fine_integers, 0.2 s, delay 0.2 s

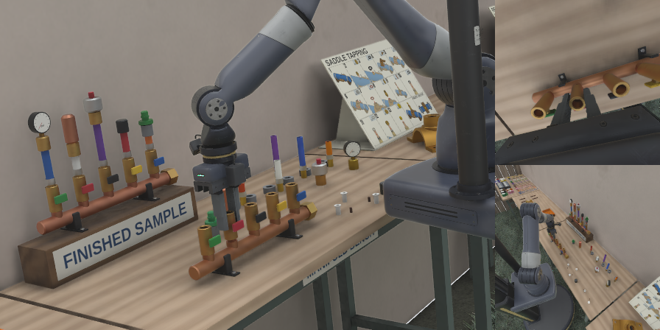R 266 472 92, 0 0 -100, 23 -97 0, 25. Base. Camera -971 1297 562, 79 -57 -24, -60 -79 -13
26588,47235,9228,31185,3581,14,2544,0,0,0

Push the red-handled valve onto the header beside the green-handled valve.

26509,47087,7980,31144,3573,23,3,-8,-5,0
